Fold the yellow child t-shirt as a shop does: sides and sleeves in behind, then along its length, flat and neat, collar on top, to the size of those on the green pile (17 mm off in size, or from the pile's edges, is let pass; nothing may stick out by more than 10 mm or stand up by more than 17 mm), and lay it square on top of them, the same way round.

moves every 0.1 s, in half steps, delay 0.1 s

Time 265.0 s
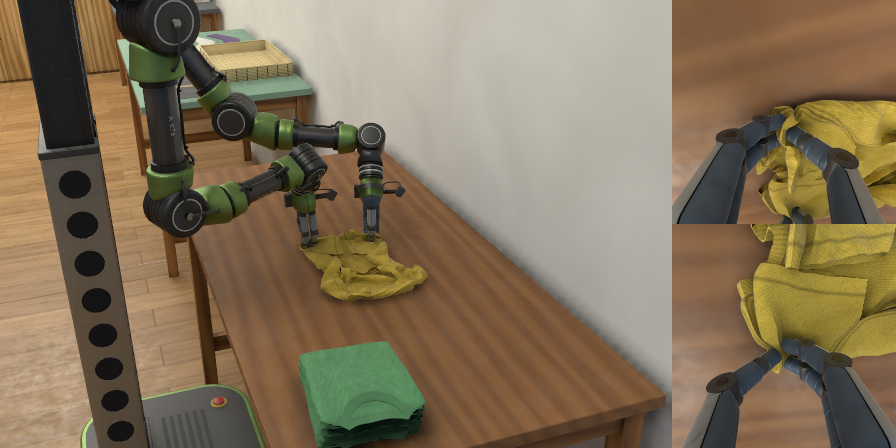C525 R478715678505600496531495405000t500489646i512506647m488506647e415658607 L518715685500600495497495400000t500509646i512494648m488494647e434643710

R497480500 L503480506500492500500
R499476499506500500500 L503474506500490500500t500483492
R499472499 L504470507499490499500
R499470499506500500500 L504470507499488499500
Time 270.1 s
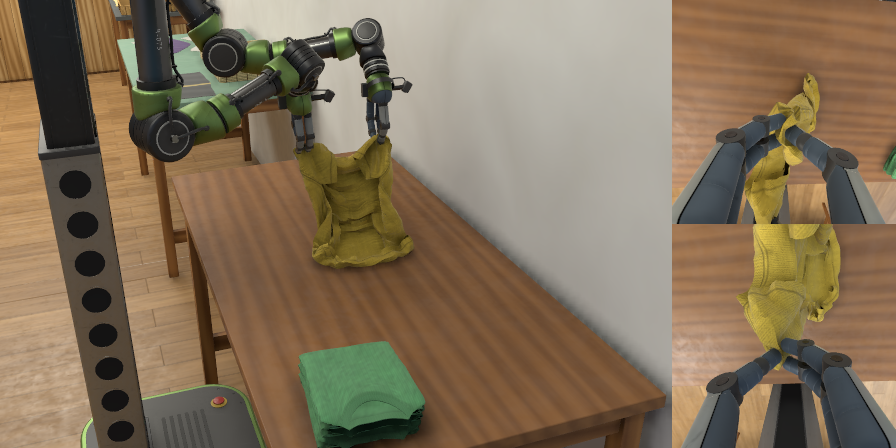C525 R478652678504600509531507405000t500489645i512505647m488505647e414617606 L524652691502600494527494404000t500508646i512494648m488494647e432604713

hold
R501488493504500498500 L501486496497500497500
R504478487508500497500 L505476491494500495500
R507466481514500497500 L510464487493498490500
R508458477517500497500 L512456484491498489500
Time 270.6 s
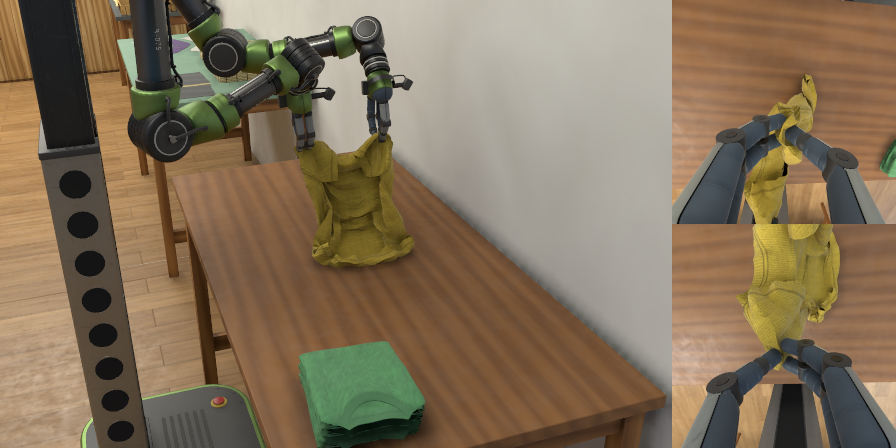C525 R479649676505599512531510406000t500489645i512505647m488505647e412617605 L525649689504600492527491404000t500508646i512494648m488494647e432604713

R511450474520502497500 L516450483490498488500
R512444473521502495500 L518442481488500486500
R513438471524504495500 L521438481488498486500
R515434470525504494500 L521432481487498485500
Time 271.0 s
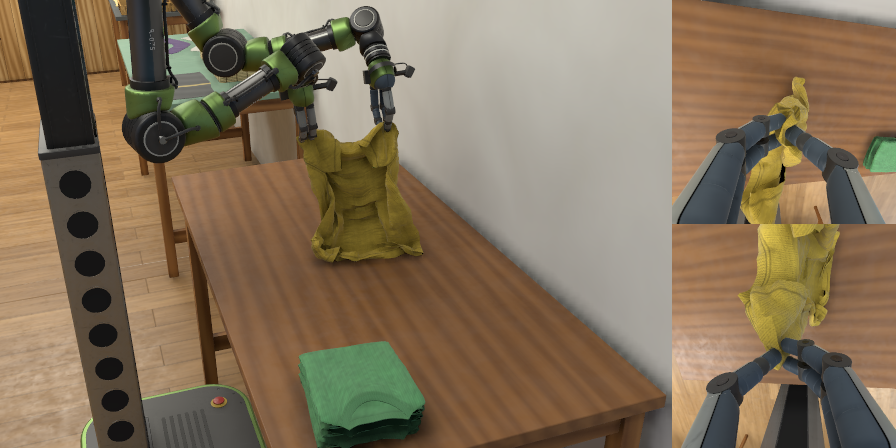C525 R480642673507597522531519407000t500489645i512505647m488505647e410617604 L528642687510599487527484405000t500508646i512494648m488494647e432604713

R516428468528504493500 L522428480485496486500
R516424468528504493500 L523422481485496486500
R516422471530504495500 L522418482485496486500
R516420474530506495500 L522418485484496488500
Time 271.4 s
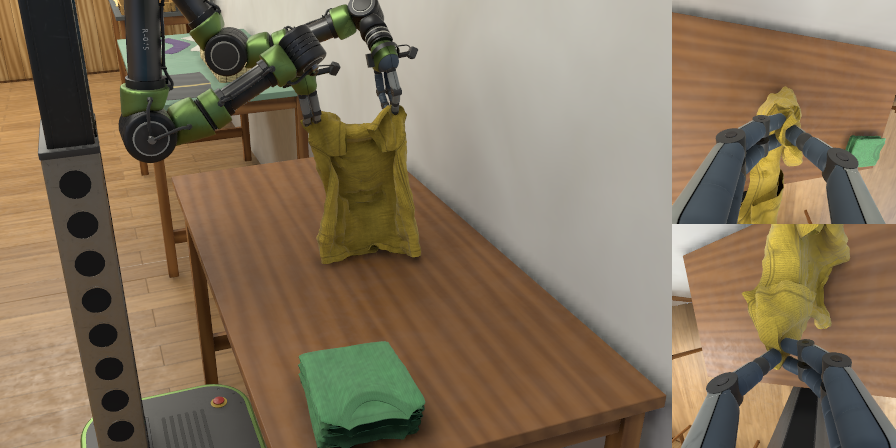C525 R483630668511592537529533410000t500489645i512505647m488504647e407617605 L532630683518596480527475407000t500508646i512494648m488494647e433603713

R516422477531506493500 L521418487486496489500
R514424480528508493500 L519422488486496489500
R512428481527506495500 L517426491487496490500
R509432484525506496500 L515432492488496492500
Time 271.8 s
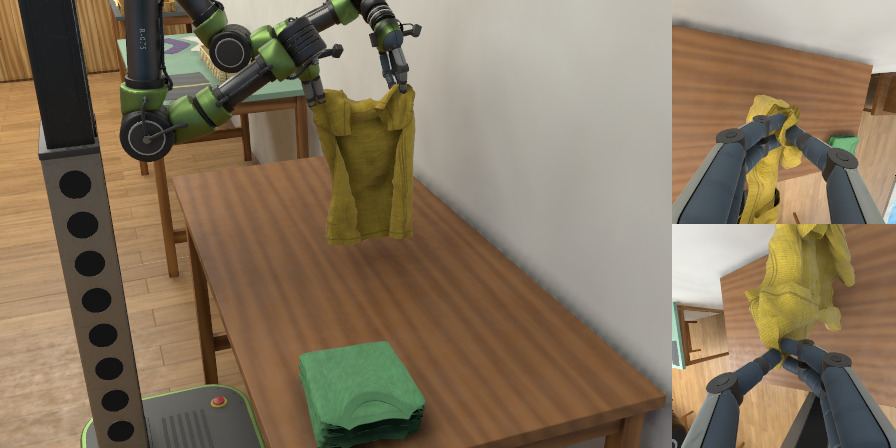C525 R487618665515584551527546416000t500489645i512505647m488504647e406617606 L536617681525593472528466410000t500508646i512494648m488494647e436601713

R508440486523506496500 L513438493490496493500
R508450488520506497500 L511448494491496495500
R504466493 L506464497
L501480499
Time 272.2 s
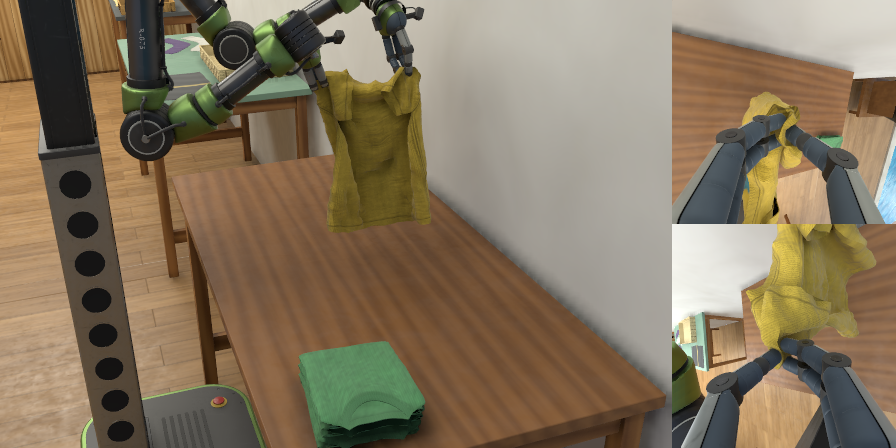C525 R489608663519577561526556421000t500490645i512505647m488504647e407617608 L539608680529590468528460413000t500508646i512494648m488494647e438600713

hold
hold
hold
hold
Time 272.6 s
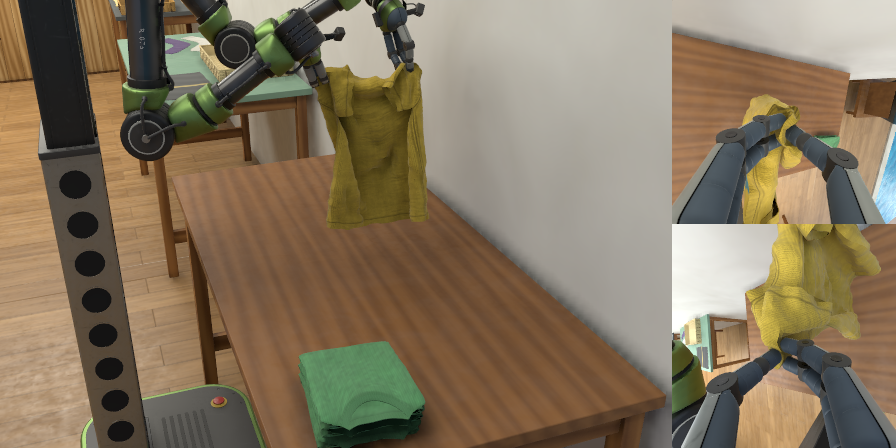C525 R489607663519576562526557422000t500490645i512505647m488504647e407617608 L539606679529590467529459413000t500508646i512494648m488494647e439599713

hold
hold
hold
hold
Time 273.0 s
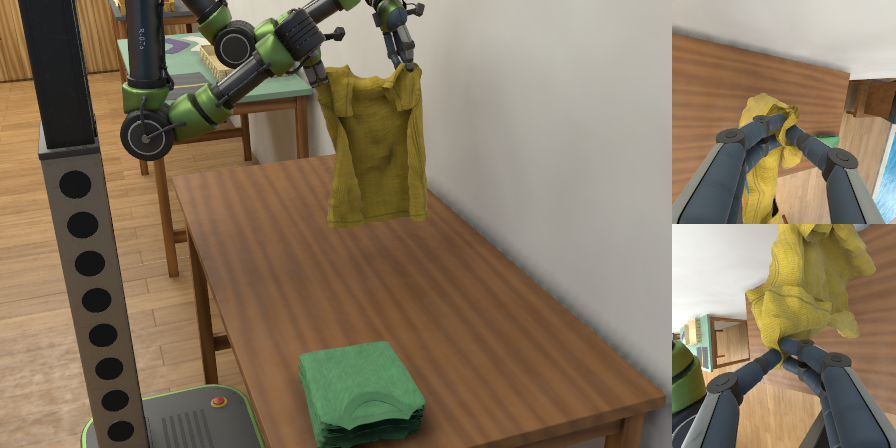C525 R489607663519576562526557422000t500490645i512505647m488504647e407617608 L539606679529590467528459413000t500508646i512494648m488494647e439599713

hold
hold
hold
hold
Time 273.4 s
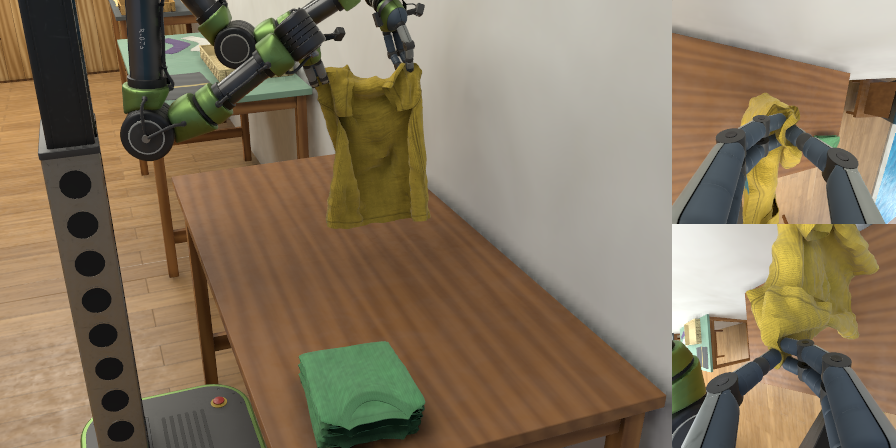C525 R489607663519576562526557422000t500490645i512505647m488504647e407617608 L539607679529590467528459413000t500508646i512494648m488494647e439599713

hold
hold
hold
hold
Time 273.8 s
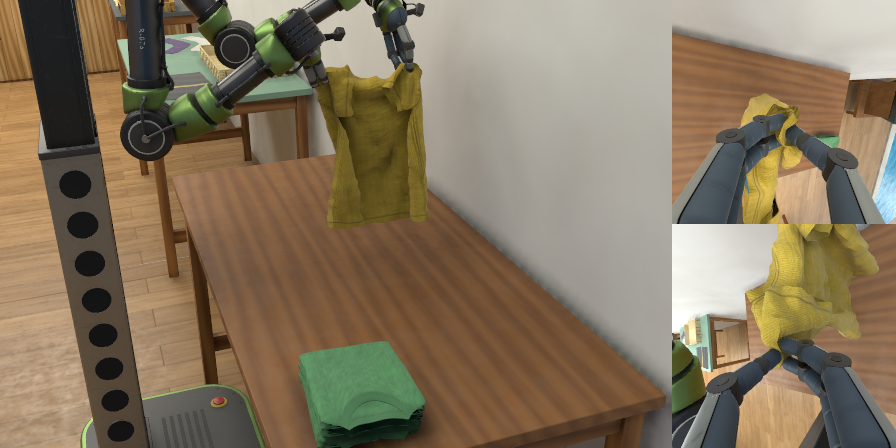C525 R489607663519576562526557422000t500490645i512505647m488504647e407617608 L539607679529590467528459413000t500508646i512494648m488494647e439599713

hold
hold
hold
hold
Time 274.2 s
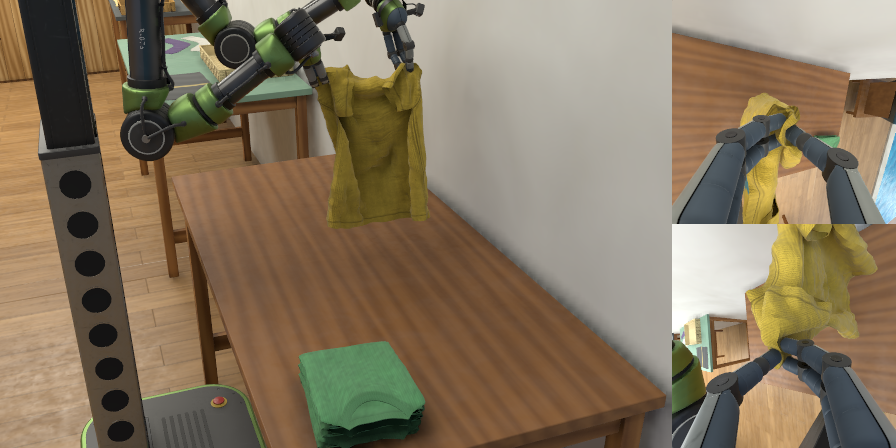C525 R489607663519576562526557422000t500490645i512505647m488504647e407617608 L539607679529590467528459413000t500508646i512494648m488494647e439599713

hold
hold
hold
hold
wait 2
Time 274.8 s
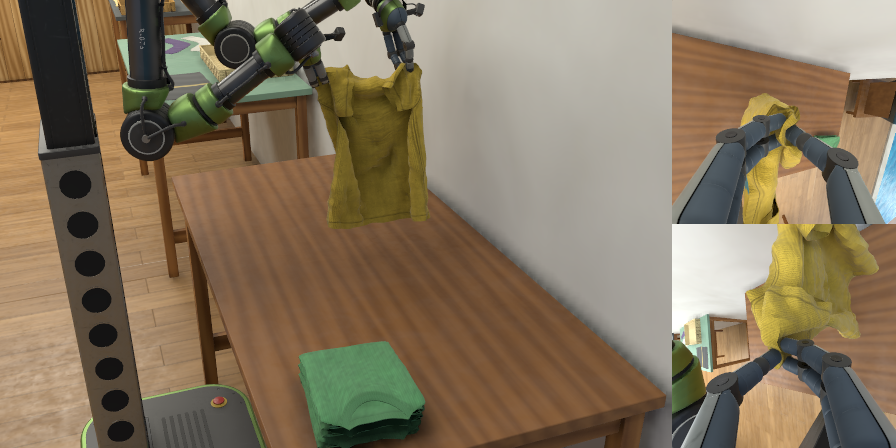C525 R489607663519576562526557422000t500490645i512505647m488504647e407617608 L539606679529590467528459413000t500508646i512494648m488494647e439599713

R492506503 L493504502
R489512503497498500500 L489512503
R485520505 L485518505499500501500
R482522505496498502500 L482522505
R480524506496498502500 L480524506
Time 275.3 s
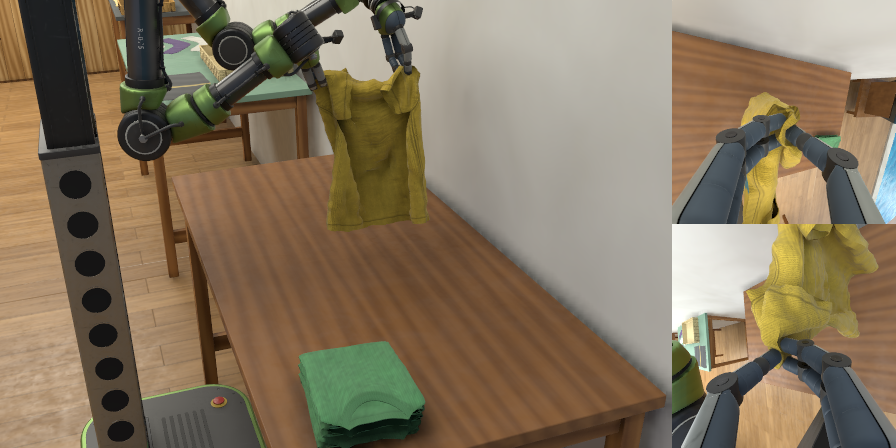C525 R487609663519577561526556422000t500490645i512505647m488504647e406617608 L538609680529590467529459413000t500508646i512494648m488494647e438600714

R479526508493498502500 L480528506499500501500
R478528509493498502500 L479528508499502501500
R478528509493498502500 L479528511
R478528512493498502500 L476530513500502503500
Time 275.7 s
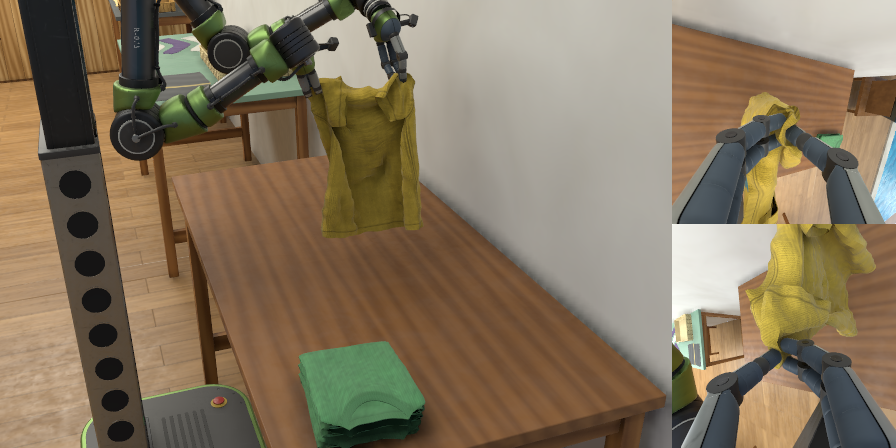C525 R484613664517579559526554420000t500490645i512505647m488504647e402616607 L535613681528590466529459414000t500508646i512494648m488494647e434602714

R476528516493496502500 L476530516
R475530521492496503500 L477528519
R475528526492496503500 L475528523499500501500
R476528532492498503500 L474528531499502501500
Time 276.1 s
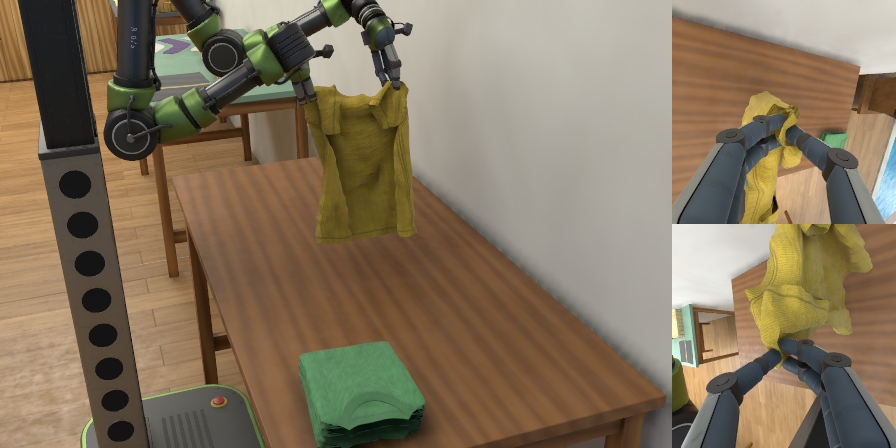C525 R481618667515582556527551418000t500490645i512505647m488504647e399615605 L531618683526590466529459413000t500508646i512494648m488494647e431604715

R474526536490498502500 L474528536499502504500
R474526542490498502500 L474526542
R476524546490496502500 L476524546
R476524552492496503500 L476524552500500503500
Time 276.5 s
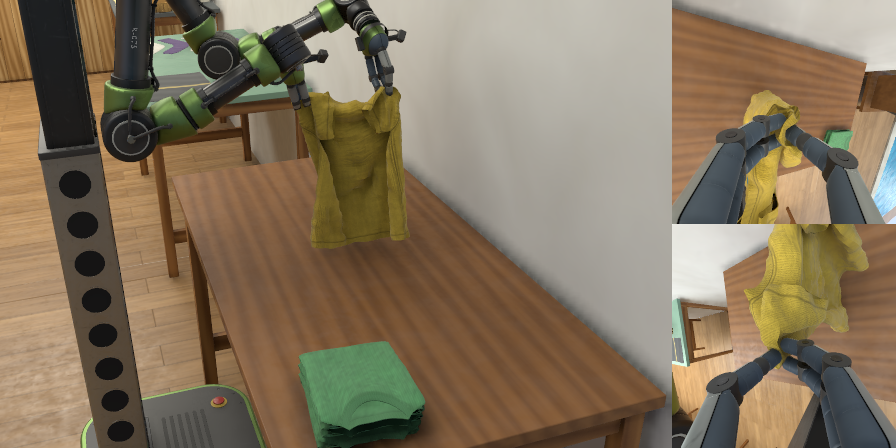C525 R477623673513585551527547416000t500490645i512505647m488504647e399615602 L528623689525590465529459413000t500508646i512494648m488494647e427606717

R476522557492496503500 L476524557
R475522562490496502500 L476524560499502504500
R475522564489496503500 L476524563
R475524564489498503500 L476524563499502504500
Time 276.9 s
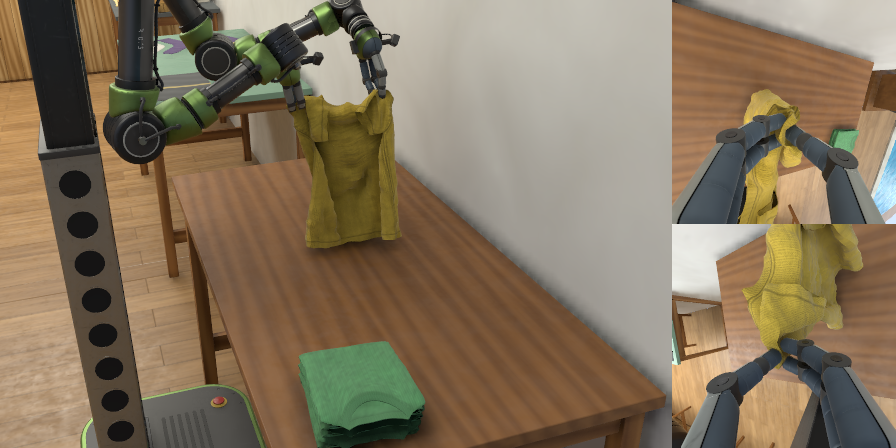C525 R474627682511588547529542414000t500490645i512505647m488504647e402616600 L524627698523591465529459413000t500508646i512494648m488494647e424608720

R475524564489498503500 L475524564
R476526563490498502500 L476526563499502504500
R476526563490498502500 L476528563
R478530562490498502500 L476530560499502504500
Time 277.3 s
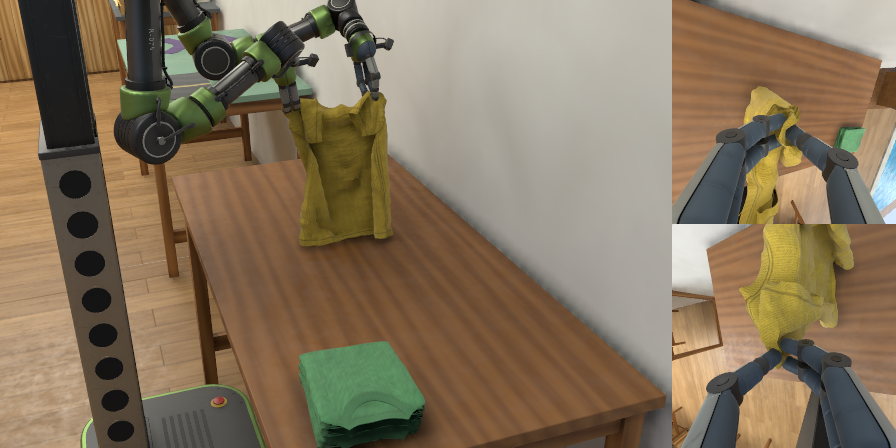C525 R470632693509591540529536411000t500490645i512505647m488504647e409617601 L520632710520591464529459414000t500508646i512494648m488494647e422608724

R478530559489498503500 L478532559
R478532556489498503500 L478534556499502504500
R479534554490498502500 L479534554
R479536554490498502500 L480536553499502504500
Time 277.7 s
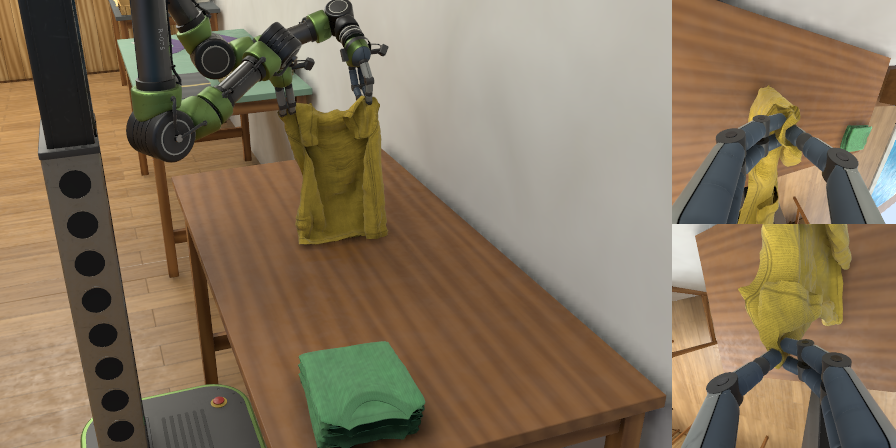C525 R466638703507594534529531410000t500490645i512505647m488504647e415617605 L517638720518591463529459414000t500508646i512494648m488494647e421608727

R479538552490498502500 L480536550
R480538550490498502500 L482538549500502503500
R480540547490498502500 L482538549500502503500
R480538547492498500500 L482540546500502503500
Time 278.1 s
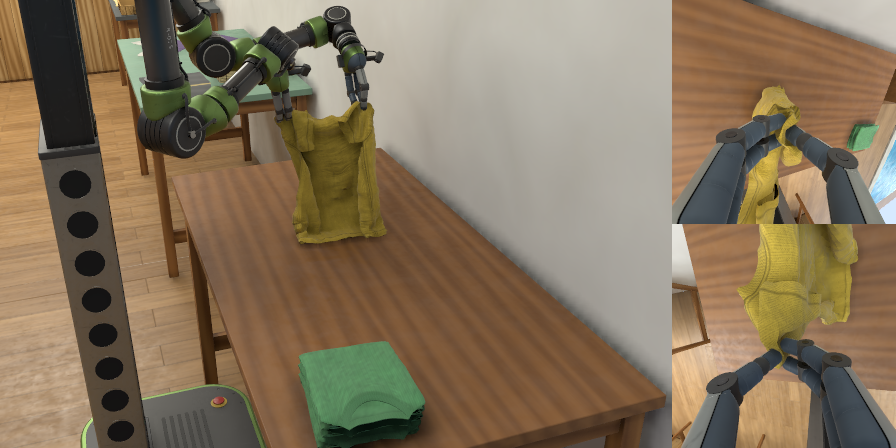C525 R464643710506595529530526408000t500490645i512505647m488504647e418617609 L514643727517591462529459414000t500508646i512494648m488494647e420608729

R482540546493498502500 L482540546500502503500
R483540544493500502500 L483540544
R484540543493500502500 L484540543
R483538542 L484538540500500503500
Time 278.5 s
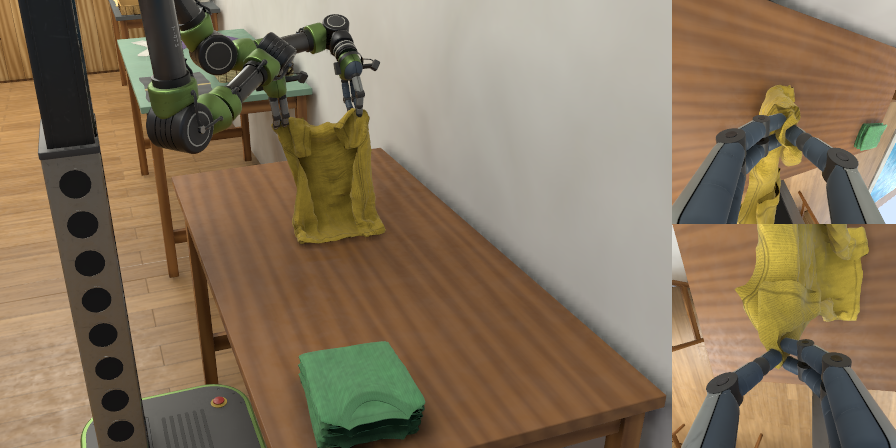C525 R461650718505597525530522407000t500490645i512505647m488504647e421617614 L511650735515591462529459413000t500508646i512494648m488494647e421608732

R484538540494498500500 L484538540
R486536539494498500500 L486536539
R487536537494500500500 L486536536
R487534534496500502500 L487534534
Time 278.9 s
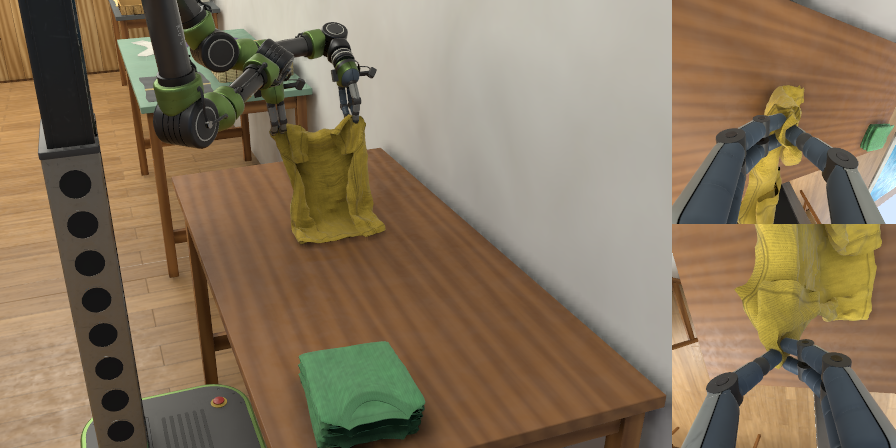C525 R459657725504598521531519407000t500490645i512505647m488504647e423617619 L509656742514591461529459414000t500508646i512494648m488494647e421607735

R487534532496500502500 L488534533
R488530530496500502500 L488532533
R488530530496500502500 L490530529501502501500
R490528529 L489528526
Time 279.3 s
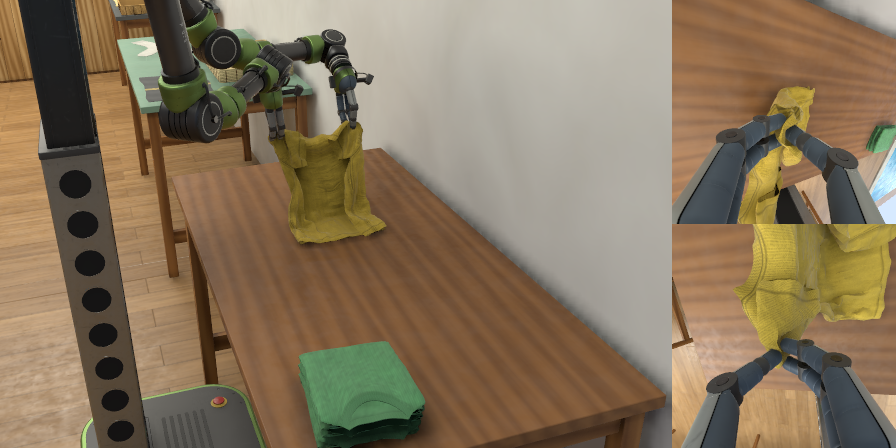C525 R457662731503598518531516406000t500490645i512505647m488504647e425616624 L507662747514591461529459414000t500508646i512494648m488494647e422606738

R491526524497500500500 L489526523
R491524522497498500500 L489522523500500500500
R491520519 L491520519
R493514513499500501500 L493514513
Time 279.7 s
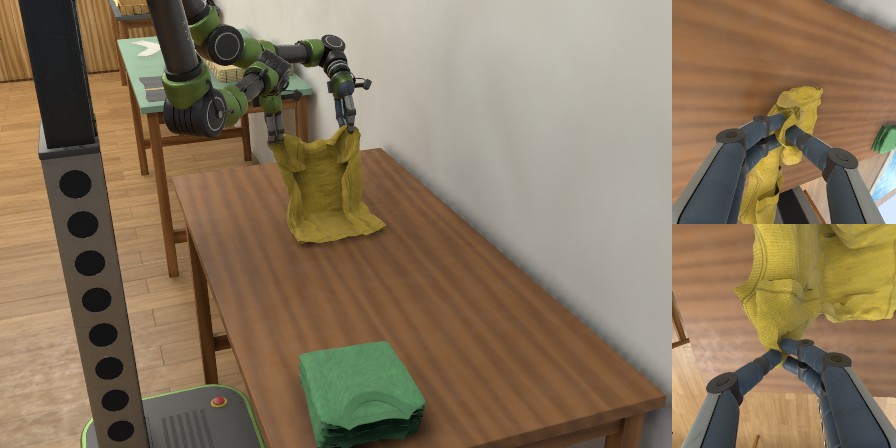C525 R456667735503599516531514406000t500490645i512505647m488504647e426615629 L506667752513591461529459413000t500508646i512494648m488494647e423604741

hold
hold
R497500497500500500500
hold
hold
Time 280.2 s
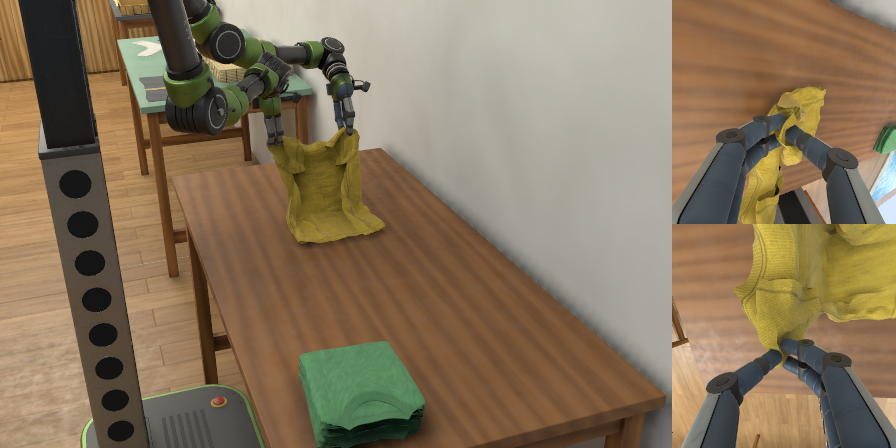C525 R455668737503599516531514406000t500490645i512505647m488505647e427614631 L505668753513591461529459413000t500508646i512494648m488494647e424603742

hold
R498498496
R500498494 L498496496
hold
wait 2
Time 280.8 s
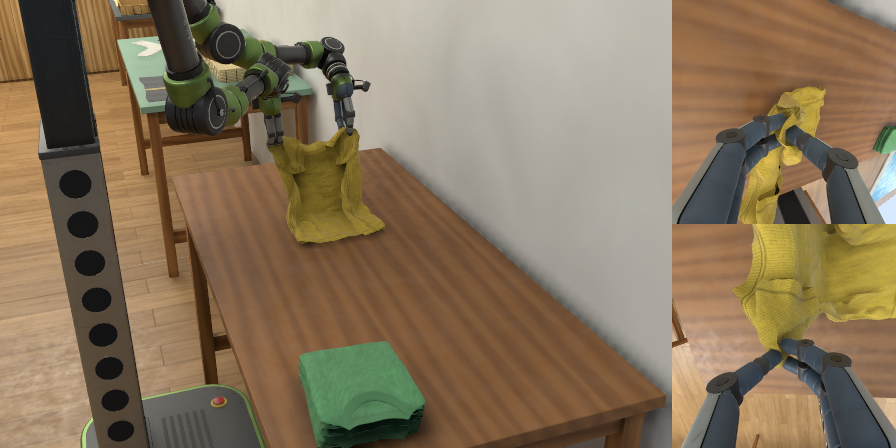C525 R455668736503599516531514406000t500490645i512505647m488505647e427614631 L506668753513591461529459413000t500508646i512494648m488494647e424603742

L500498497
hold
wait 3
R498498496 L498498496
R500498494 L498498493 B500502500
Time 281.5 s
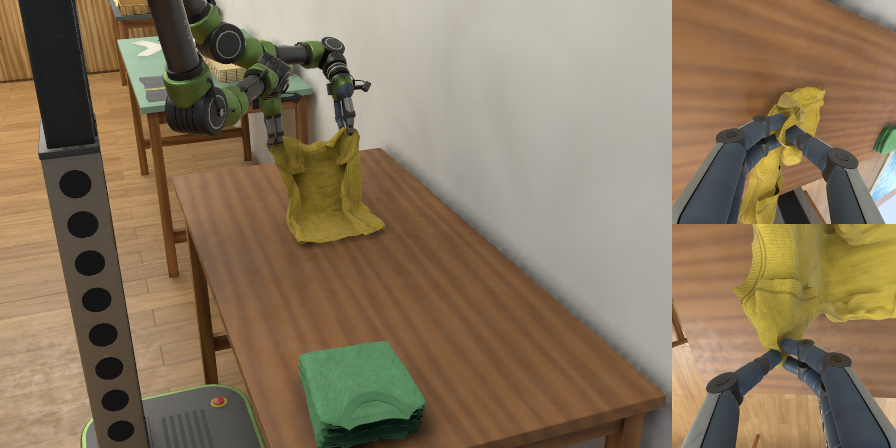C525 R455668736503599516531514406000t500490645i512505647m488505647e427614631 L506668753513591461529459413000t500508646i512494648m488494647e424603742

R501498490 L501498490 B500503500
R502498489 L501498487 B500505500
R502498486 L502498486 B500506500
R505498483 L502498483 B500507500
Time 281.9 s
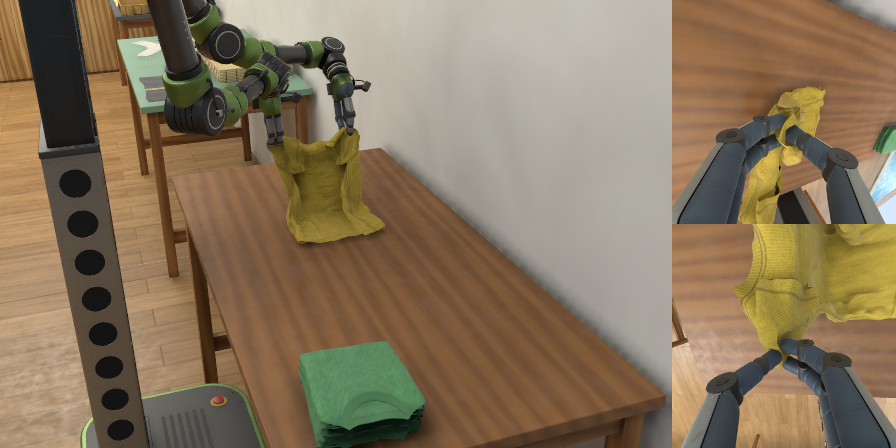C525 R455668736503599516531514406000t500490645i512505647m488505647e426615631 L506668753513591461529459413000t500508646i512494648m488494647e423604743

R505498480 L504498481 B500508500
R506498476 L504498476 B500509500
R506500473 L506498473 B500510500
R506500470 L508498469 B500511500
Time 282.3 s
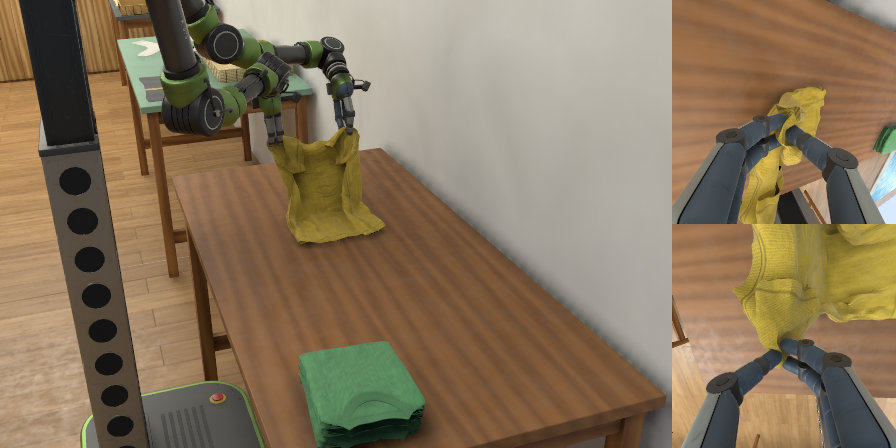C525 R455668737503599516531514406000t500490645i512505647m488505647e424615632 L505668753513591461529459413000t500508646i512494648m488494647e422604745

R508498469 L509498467 B500512500
R509498467 L509498467 B500513500
R509500464 L509498464 B500514500
R510498463 L510498463 B500515500
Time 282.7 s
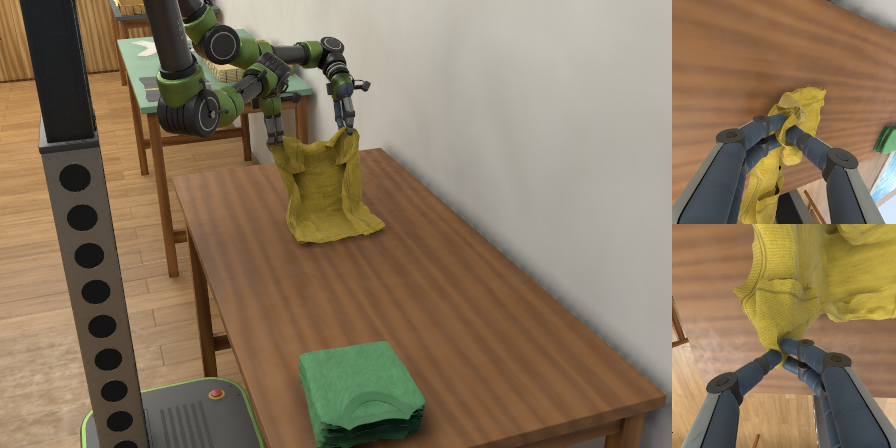C525 R455668737502599516531514406000t500490645i512505647m488505647e422616633 L505668753513591461529459413000t500508646i512494648m488494647e421605747

R510498460 L510498460 B500516500
R511500459 L511498459 B500516500
R511498459 L510498457 B500517500
R511500456 L511498456 B500517500
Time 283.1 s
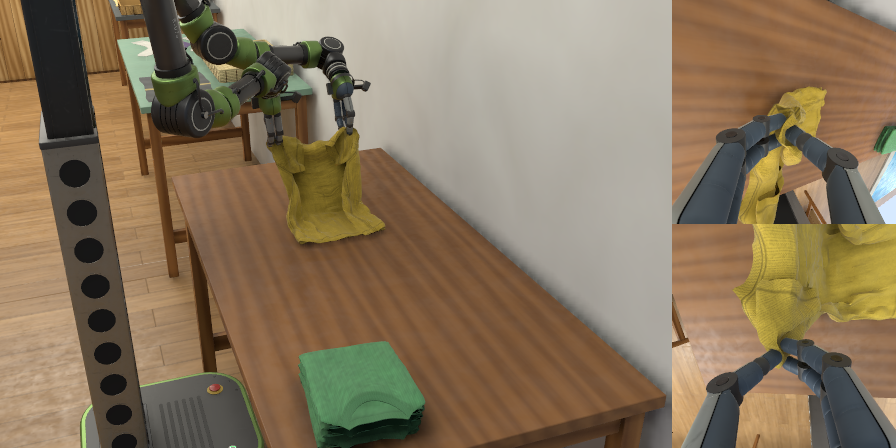C525 R455668737503599516531514406000t500490645i512505647m488505647e419617635 L505668754513591461529459413000t500508646i512494648m488494647e418606750

R511498456 L513498454 B500517500
R513500454 L513498454 B500517500
R513498454 L513496454 B500518500
R513498454 L511498456 B500518500
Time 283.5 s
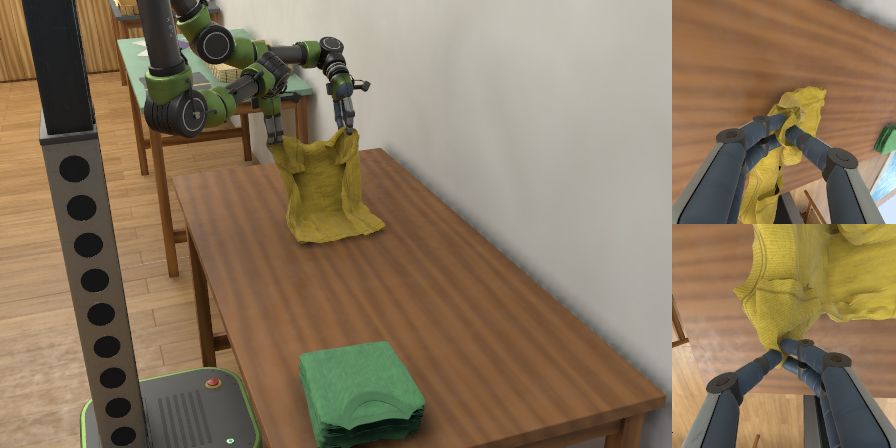C525 R455668737503599516531514406000t500490645i512505647m488505647e415617637 L505668754513591461529459413000t500508646i512494648m488494647e416606755

R511498456 L511498456 B500517500
R511500456 L511498456 B500517500
R513500457 L511498456 B500517500
R511500456 L513498457 B500517500
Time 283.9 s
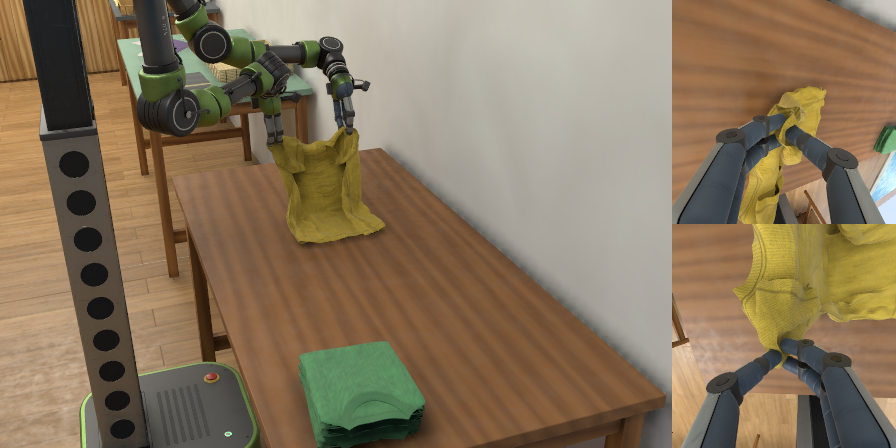C525 R455668737503599516531514406000t500490645i512505647m488505647e409617641 L505668754513591461529459413000t500508646i512494648m488494647e414607760

R511498459 L511498459 B500516501
R510498460 L510498460 B500515501
R510500463 L510498463 B500514500
R510500463 L510498463 B500514499
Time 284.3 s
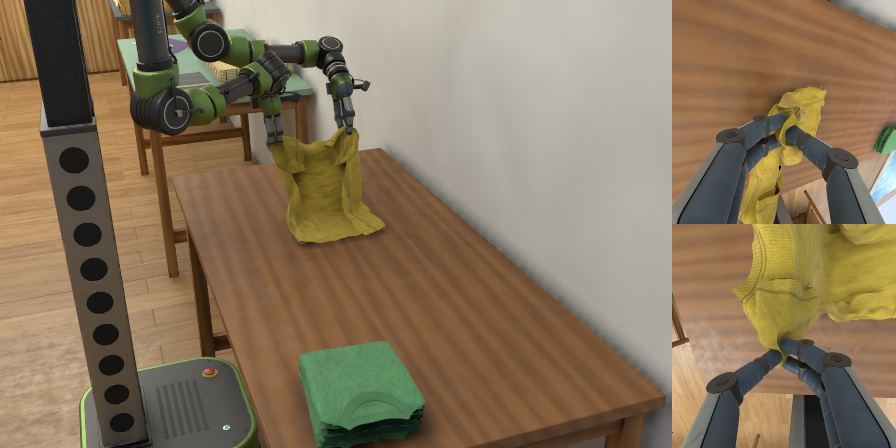C525 R455668737503599516531514406000t500490645i512505647m488505647e406617644 L505668754513591461529459413000t500508646i512494648m488494647e412607763

R510498466 L509498464 B500513500
R509498467 L509498467 B500512500
R508498471 L506498470 B500511500
R506500473 L506498473 B500511500
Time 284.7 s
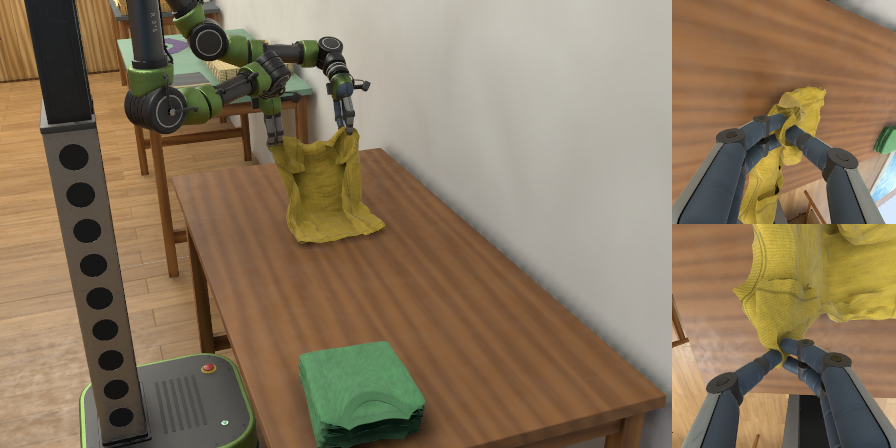C525 R455668737502599516531514406000t500490645i512505647m488505647e402617647 L505668753513591461529459413000t500508646i512494648m488494647e412607767

R505500474 L506498476 B500509500
R505500477 L505498477 B500508500
R504498481 L504498481 B500506500
R504498484 L502498483 B500506500
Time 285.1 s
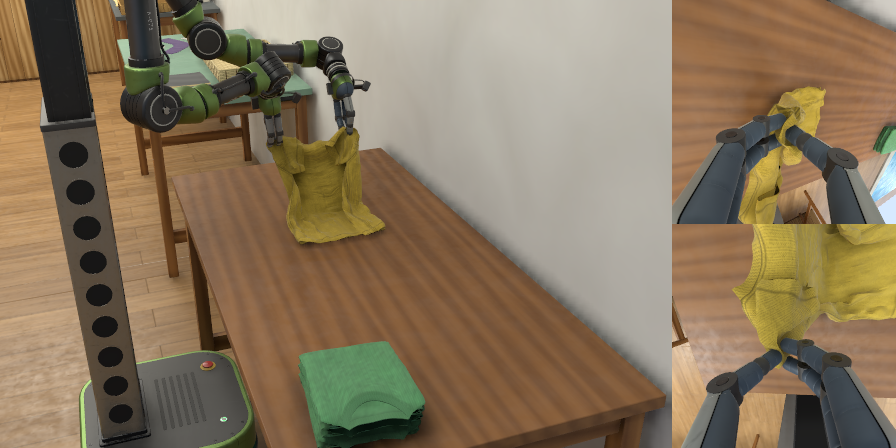C525 R455668737502599516531514406000t500490645i512505647m488505647e398617649 L505668753513591461529459413000t500508646i512494648m488494647e411606769

R501498487 L501498487 B500504500
R501500490 L501500490 B500503500
hold
hold
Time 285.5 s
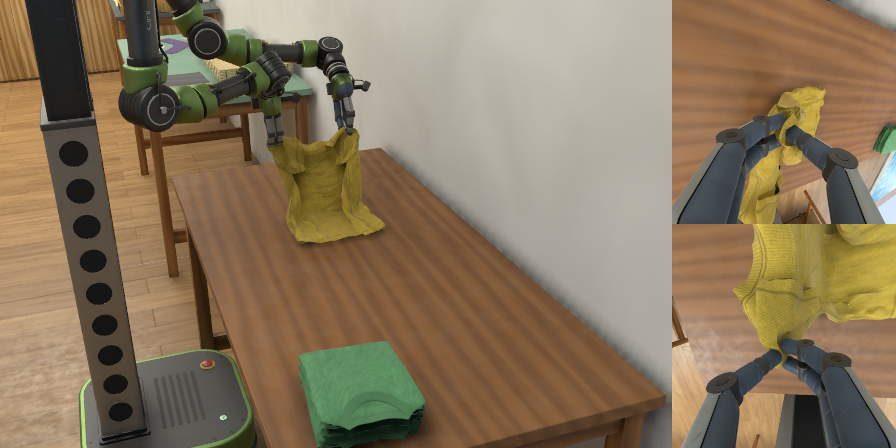C525 R455668736503599516531514406000t500490645i512505647m488504647e398617650 L505668753513591461529459413000t500508646i512494648m488494647e411606770

L500498497
hold
R499498499
hold
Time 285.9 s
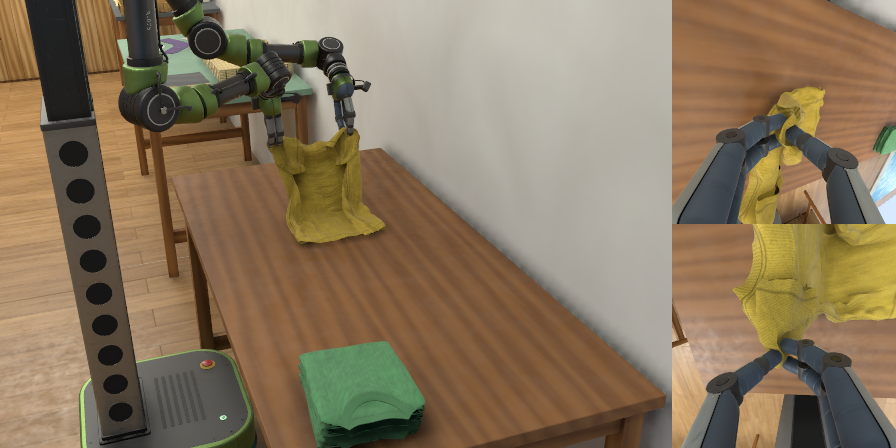C525 R455668736503599516531514406000t500490645i512505647m488504647e397617650 L506668753513591461529459413000t500508646i512494648m488494647e411606770

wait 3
Re501510501 Le500510500
Re501520501 L499496499e499520499
Re503528503 Le497530500
R497496500e503534503 Le496534499
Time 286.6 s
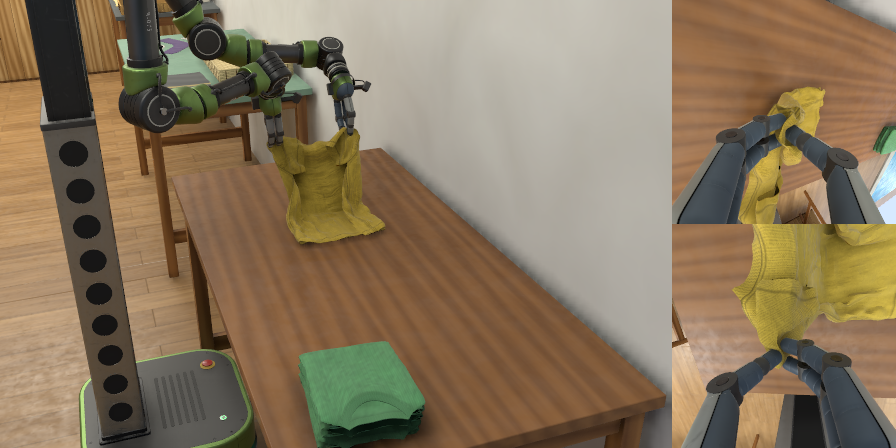C525 R455668736502599516531514406000t500490645i512505647m488505647e397619650 L506668753513591461529459413000t500508646i512494648m488494647e410609770

Re504538504 Le496540499
Re504542504 Le497544500
Re506548505 Le497548500
Re507552507 Le499552499
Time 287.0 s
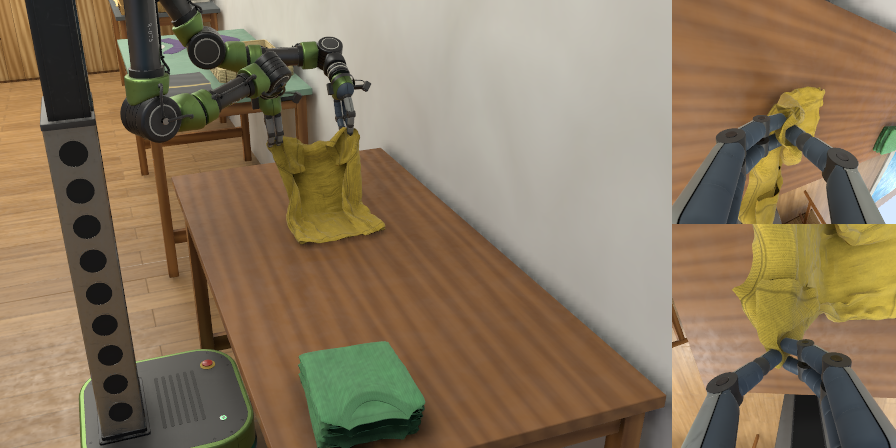C525 R455668736503599516531514406000t500490645i512505647m488505647e398626651 L506668753513591461529459413000t500508646i512494648m488494647e409616770

R499498499e509556508 Le500554500
Re510556510 Le501556501
Re512556511 Le503554500
Re512556511 Le504554501
